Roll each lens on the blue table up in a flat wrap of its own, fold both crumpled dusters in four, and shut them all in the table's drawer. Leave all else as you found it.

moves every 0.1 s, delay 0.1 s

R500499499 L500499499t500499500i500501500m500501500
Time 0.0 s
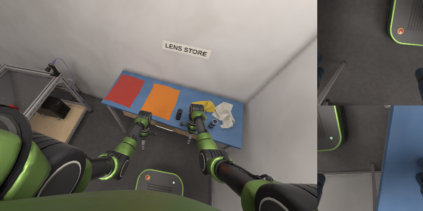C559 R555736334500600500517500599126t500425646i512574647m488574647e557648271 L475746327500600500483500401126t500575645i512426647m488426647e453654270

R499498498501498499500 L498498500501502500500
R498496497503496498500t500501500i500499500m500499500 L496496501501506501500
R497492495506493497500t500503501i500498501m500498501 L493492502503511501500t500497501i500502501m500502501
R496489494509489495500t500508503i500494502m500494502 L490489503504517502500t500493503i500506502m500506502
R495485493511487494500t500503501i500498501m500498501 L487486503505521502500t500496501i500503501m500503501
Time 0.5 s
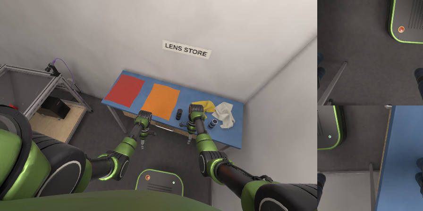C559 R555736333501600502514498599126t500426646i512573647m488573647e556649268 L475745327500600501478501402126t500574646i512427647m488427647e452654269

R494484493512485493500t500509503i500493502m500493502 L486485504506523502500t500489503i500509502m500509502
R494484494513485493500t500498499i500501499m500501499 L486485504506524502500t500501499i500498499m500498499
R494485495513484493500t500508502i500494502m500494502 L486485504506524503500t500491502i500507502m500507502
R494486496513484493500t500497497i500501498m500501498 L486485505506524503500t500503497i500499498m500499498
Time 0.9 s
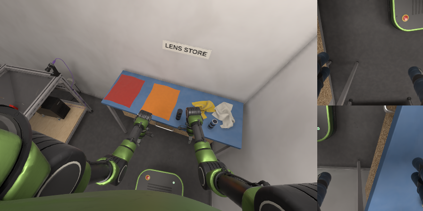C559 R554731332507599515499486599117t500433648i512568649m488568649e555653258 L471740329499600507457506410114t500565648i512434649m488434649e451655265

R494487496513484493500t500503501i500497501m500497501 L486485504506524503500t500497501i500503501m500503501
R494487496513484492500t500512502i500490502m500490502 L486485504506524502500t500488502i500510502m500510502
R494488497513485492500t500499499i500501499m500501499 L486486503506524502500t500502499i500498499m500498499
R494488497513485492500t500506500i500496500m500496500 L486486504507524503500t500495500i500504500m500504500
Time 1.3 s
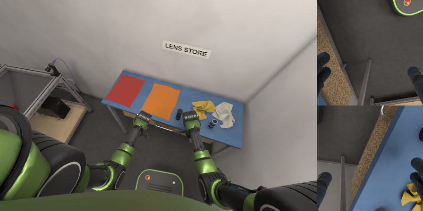C559 R552727332510595529480473594111t500436649i512564649m488564649e554654247 L466736331499599513435510425108t500562649i512437649m488437649e449655259

R494490498513485493500t500493496i500505497m500505497 L486486503507524503500t500507496i500495497m500495497
R494491499513484493500t500498499i500502499m500502499 L487486503507524503500t500502498i500499498m500499498
R494492499513484493500t500509501i500493501m500493501 L487486503506524503500t500502498i500500498m500500498
R494493499512484492500t500499499i500501499m500501499 L487486503505524503500t500498499i500502499m500502499
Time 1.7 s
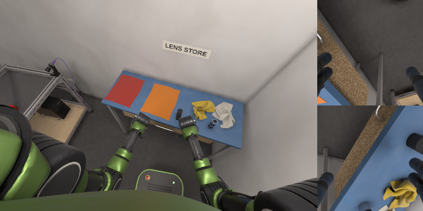C559 R550724332512589544463463585111t500436647i512564648m488564648e556655239 L462732333501598520418512445109t500563646i512437648m488437648e446655252

R494494500511485491500t500507501i500495501m500495501 L488486503504524503500t500497500i500502500m500502500
R494494501510487490500t500495498i500502498m500502498 L488487503502525503500t500487501i500510501m500510501
R493495501509488488500t500503500i500498500m500498500 L488487503500525503500t500496501i500504501m500504501
R493495502508489487500t500512501i500491501m500491501 L488487502498524503500t500488501i500510501m500510501
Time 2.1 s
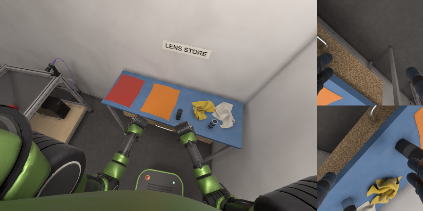C559 R548722332511582556446458573102t500441647i512561648m488561648e557655232 L458728334504597524406512469101t500558646i512441647m488441647e444655247

R493496503508489486500t500501500i500499500m500499500 L487487501497524504500t500502499i500501499m500501499
R493496504507489486500t500506500i500494500m500494500 L487488499497524504500t500498500i500501500m500501500
R493496505507489486500t500493498i500502498m500502498 L487487498497524504500t500488499i500509500m500509500
R493496505507489486500t500500499i500501499m500501499 L487487497497524504500t500500499i500500499m500500499
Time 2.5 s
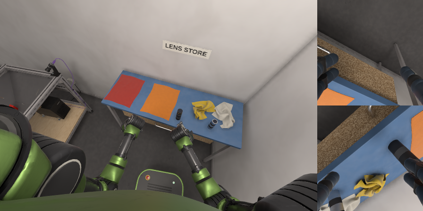C559 R547720334516575564432461562094t500445647i512557648m488557648e558655231 L455724335507598519401508494089t500553646i512447647m488446647e444654243

R493497506507490486500t500508499i500495500m500495500 L487487497497524504500t500493500i500507500m500507500
R493497507508490486500t500500499i500499500m500499500 L487488496497525504500t500505499i500499499m500499499
R493497508507490486500t500504500i500495500m500495500 L487488496497525504500t500501500
R493497509507489486500t500494499i500502499m500502499 L487488495497525504500t500502499i500500499m500500499
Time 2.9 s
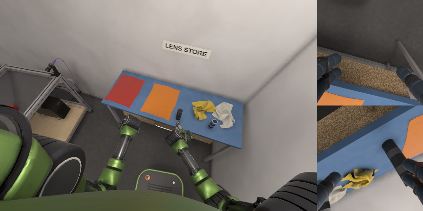C559 R544719336519568571421468552087t500449646i512554647m488554647e559655231 L451720334507599514402505520078t500547646i512452647m488452647e444654240

R493497509507489486500t500497499 L487488494497524504500
R493498510507489486500i500501499m500501499 L487488493497524504500t500497500i500503500m500503500
R493498511508489486500t500501500 L488488492497524504500t500489499i500508500m500508500
R493499511507489486500t500503500i500498500m500498500 L487489492497524505500t500497500i500503500m500503500
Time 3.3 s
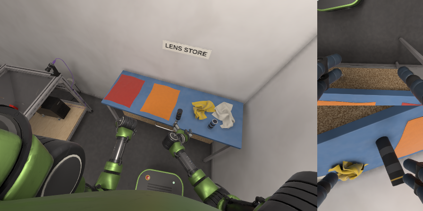C559 R543718339520559578411477540093t500445645i512555647m488555647e558655232 L447717333506599508411502545079t500548645i512452646m488452646e444653235

R493498512507489486500t500502500 L488488492497524504500t500489499i500510500m500510500
R493499512507490486500t500503500i500497500m500497500 L487489491497524504500t500501500i500502500m500502500
R493499513507490486500t500507501i500494501m500494501 L488489491497524504500t500501500
R494500512507491488500t500503500i500498500m500498500 L489490491497522504500i500499500m500499500
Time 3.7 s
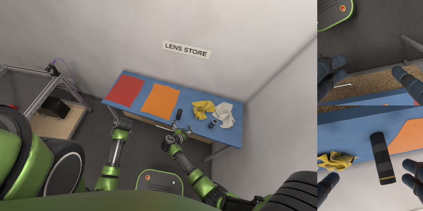C559 R540718344519550584405489528089t500447645i512553646m488553646e557655235 L443713330504600503425500566062t500539645i512460646m488460646e445652231

R495499510505492490500t500499500 L492492493498518503500t500501500
R497500506 L495495495499512502500
R499500503502497496500 L497497497
hold
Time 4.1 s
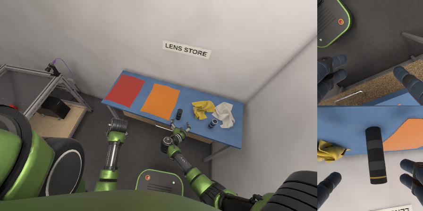C559 R539718347516543589402499519085t500449646i512551647m488551647e556655237 L440711328500600500441500581066t500542645i512459646m488459646e446651227

hold
R500499499
hold
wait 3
R501499498 L501499498
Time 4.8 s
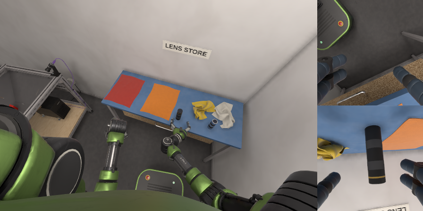C559 R539718348516542589402500518085t500448646i512551647m488551647e555655237 L439711328500600500442500582066t500542645i512459646m488459646e446651227

hold
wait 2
R500500500t500501500i500499500m500499500
R498502504t500503500i500498500m500498500
R497504509t500508500i500494500m500494500
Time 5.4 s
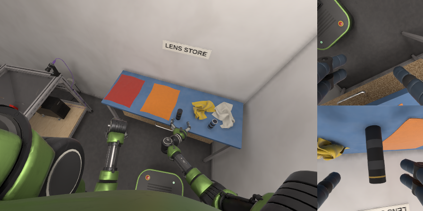C559 R539718348516542589402500518085t500448646i512551647m488551647e556655237 L440710328500600500442500582066t500542645i512459646m488459646e446651227

R495508516t500503500i500497500m500497500
R495512522t500512499i500490500m500490500
R497514527t500502500i500497500m500497500
R500515529t500508500i500494500m500494500
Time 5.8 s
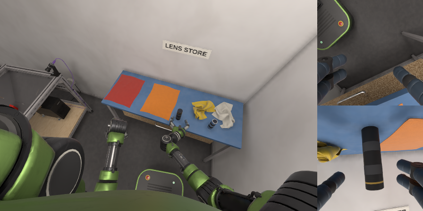C559 R537720353516542589402500518069t500457645i512544647m488544647e553655242 L440710328500600500442500582066t500542645i512459646m488459646e446651227

R503515530t500500501i500498500m500498500
R505514529t500501500i500497500m500497500
R505511525
R505508518
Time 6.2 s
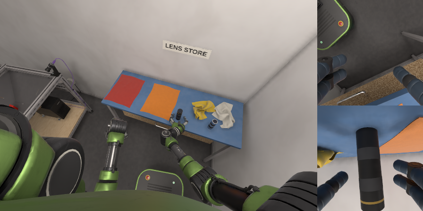C559 R538725362516542589402500518064t500459646i512541647m488541647e547653252 L440710328500600500442500582066t500542645i512459646m488459646e446651227

R503504510
L500499498
R501500501
hold
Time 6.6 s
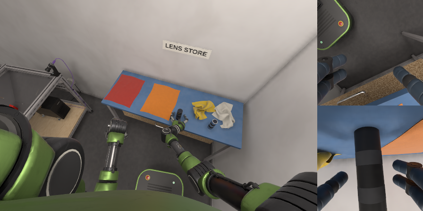C559 R539727366516542589402500518063t500459645i512540647m488540647e545652257 L440710327500600500442500582066t500542645i512459646m488459646e446651226

hold
hold
Rt500505500i500495500m500495500
hold
Rt500505500i500495500m500495500
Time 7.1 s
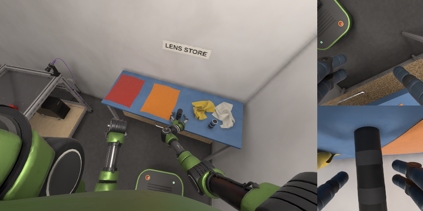C559 R539727366516542589402500518059t500461645i512538647m488538647e545652258 L440710327500600500442500582066t500542645i512459646m488459646e446651226

Rt500505500i500495500m500495500
Rt500505500i500495500m500495500
Rt500505500i500495500m500495500
Rt500505500i500495500m500495500
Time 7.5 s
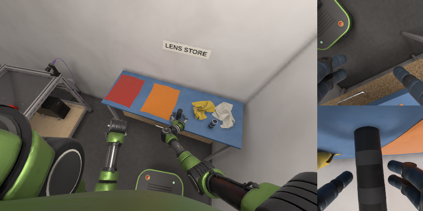C559 R539727366516542589402500518048t500467645i512532647m488532647e545652258 L440710327500600500442500582066t500542645i512459646m488459646e446651226

Rt500505500i500495500m500495500
Rt500505500i500495500m500495500
Rt500505500i500495500m500495500
Rt500505500i500495500m500495500
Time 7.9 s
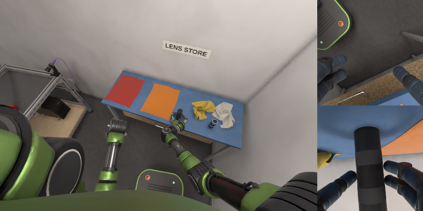C559 R539727366516542589402500518037t500473646i512527647m488527647e545652258 L440710327500600500442500582066t500542645i512459646m488459646e446651226

Rt500501500i500499500m500499500
Rt500508497i500494498m500495498
Rt500515495i500489497m500489497
Rt500520492i500484495m500485495
Rt500519493
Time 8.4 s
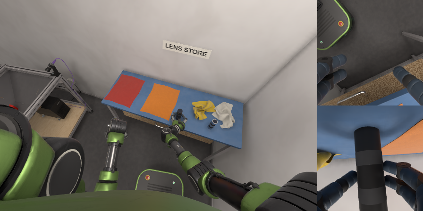C559 R539727366516542589402500518033t500475645i512526647m488525646e545652258 L440710327500600500442500582066t500542645i512459646m488459646e446651226

Ri500484495m500484495
hold
hold
R500489498
R500478497
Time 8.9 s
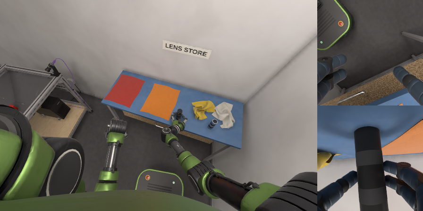C559 R539727366516542589402500518032t500476644i512526647m488525646e545652258 L440710327500600500442500582066t500542645i512459646m488459646e446651226

R500472496497497498500
R499473494493494495500
R499480494488490492500
R499488494486487489500
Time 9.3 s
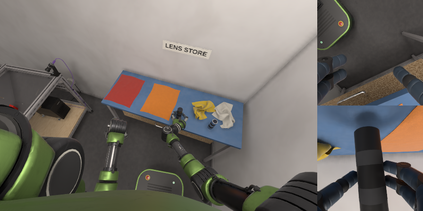C559 R539720365514546588401503514032t500476644i512526647m488525646e548653252 L440710327500600500442500582066t500542645i512459646m488459646e446651226

R499494495484486488500
R499497495484485488500
R498497495484485488500
R498497495484485488500
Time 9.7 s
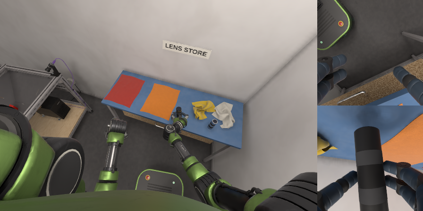C559 R538718364508559580401516498032t500476644i512526647m488525646e551654247 L439710327500600500442500582066t500542645i512459646m488459646e446651226

R497497495483485488500
R497497495483485488500
R496498496483485488500
R496498496483485488500
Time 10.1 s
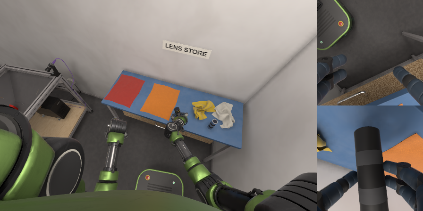C559 R537718362504572569406527478032t500476644i512526647m488525646e552655245 L439710327500600500442500582066t500542645i512459646m488459646e446651226

R496498496483485488500
R495498496483485488500
R495498496483485488500
R494498497483485488500
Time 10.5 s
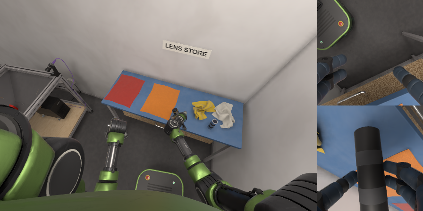C559 R536718361504583555415532458032t500476644i512526647m488525646e552655246 L439710327500600500442500582066t500542645i512459646m488459646e446651226

R495499497483485488500
R494500497483485488500t500517495i500483495
R494500497483485488500
R493500497483485488500
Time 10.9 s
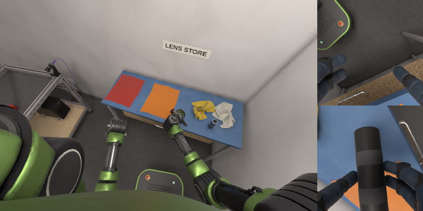C559 R534719360508591540428533439032t500476645i512526647m488525646e551654249 L439710327500600500442500582066t500542645i512459646m488459646e446651226

R493500497483485488500
R492500497483485488500
R492500498483484488500
R491501498483484488500
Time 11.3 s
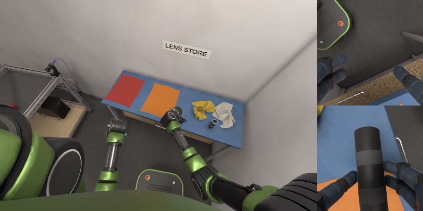C559 R532719359515596525443529423032t500476645i512525647m488525646e548653253 L439710327500600500442500582066t500542645i512459646m488459646e446651226

R491501499483485488500
R491502498483485488500
R491502498483485488500
R491502498483485488500
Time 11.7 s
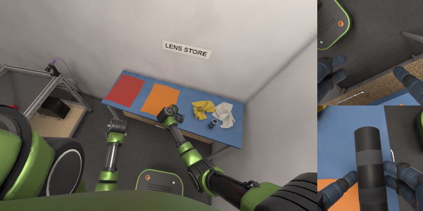C559 R529720358525596510460520411032t500475645i512525647m488525646e545652260 L440710327500600500442500582066t500542645i512459646m488459646e446651226

R490502499483485488500
R490502499483486488500
R491502499486488490500
R493501499489491493500
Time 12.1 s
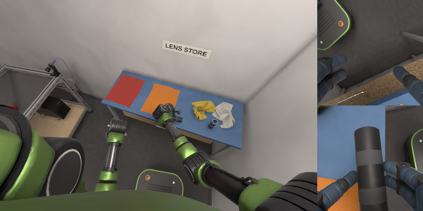C559 R526721358537593497476506403032t500475645i512525647m488525646e541649267 L440710327500600500442500582066t500542645i512459646m488459646e446651226

R496501499494494496500
hold
hold
hold
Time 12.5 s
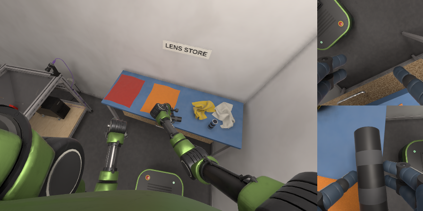C559 R525722357542591493483500401032t500475645i512525647m488525646e538647270 L440710327500600500442500582066t500542645i512459646m488459646e447651226

R500498499500500500500
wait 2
B504505498
B511513494
B520523488
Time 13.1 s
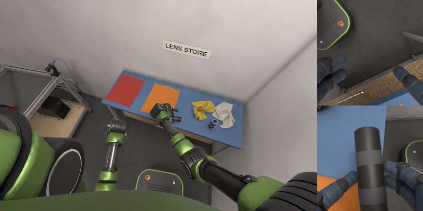C559 R525721358542591493483500401032t500475645i512525647m488525646e537647271 L439710327500600500442500582066t500542645i512459646m488459646e446651227

B527532484
R497501503 B534540480
B539546478
B543549475
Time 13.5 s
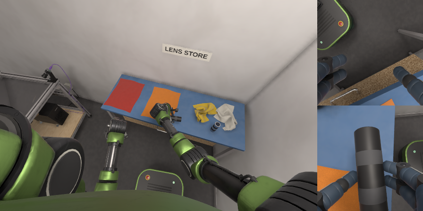C559 R524721358541591493483500401032t500475645i512525647m488525646e537647272 L439710328500600501442499582066t500542645i512459646m488459646e445651228

B545551474
B545552474
B544551475
B541547476
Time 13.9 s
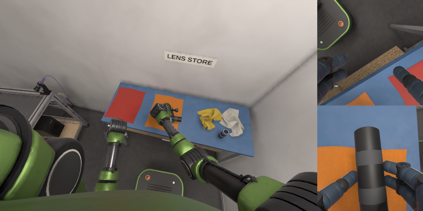C559 R525722357542591493483500401032t500475645i512525647m488525646e538647270 L440711327500600500442500582066t500542645i512459646m488459646e447651226

B536542479
B530535482
B523527486
B515518491
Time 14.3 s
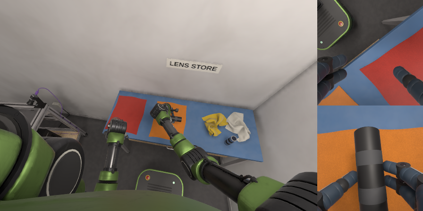C559 R526722356542591493483500401032t500475645i512525647m488525646e539647269 L440711326500600500442500582066t500542645i512459646m488459646e448651224

B507509496
hold
L502498497500500500500
hold
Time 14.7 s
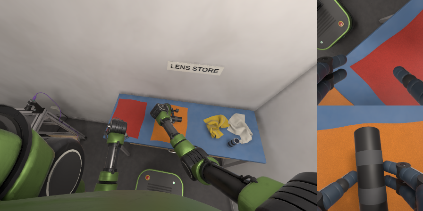C559 R526721356542591493483500401032t500475645i512525647m488525646e539647269 L440710326500600500442500582066t500542645i512459646m488459646e447650224

hold
L499501502
hold
hold
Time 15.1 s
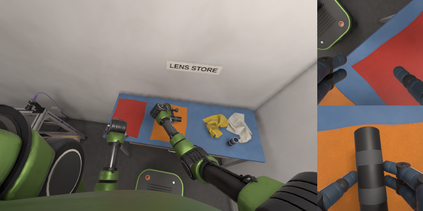C559 R525722358542591493483500401032t500475645i512525647m488525646e538647271 L439710327500600500442500582066t500542645i512459646m488459646e446651227

hold
hold
R499501495
R496504492
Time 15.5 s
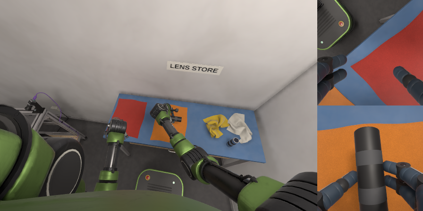C559 R525721357542591493483500401032t500475645i512525647m488525646e538647270 L440710327500600500442500582066t500542645i512459646m488459646e446651226

R492510487
R490514483
R490518481
R491521480500499500500
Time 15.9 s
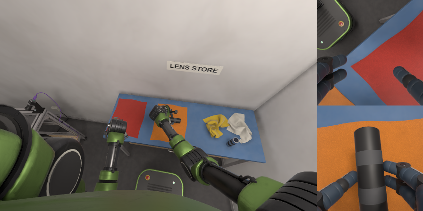C559 R523724354542591493483500401032t500475645i512525647m488525646e538647269 L440710327500600500442500582066t500542645i512459646m488459646e446651226

R494524481
R496525484
R497522488
R498516492
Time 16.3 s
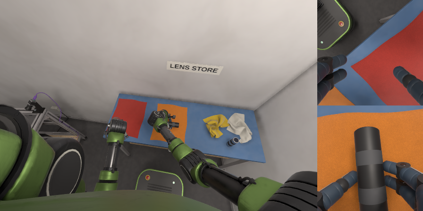C559 R521731349542591493484500401032t500475645i512525647m488525646e537648267 L440710327500600500442500582066t500542645i512459646m488459646e446651227

R499509495
R500504497
hold
hold
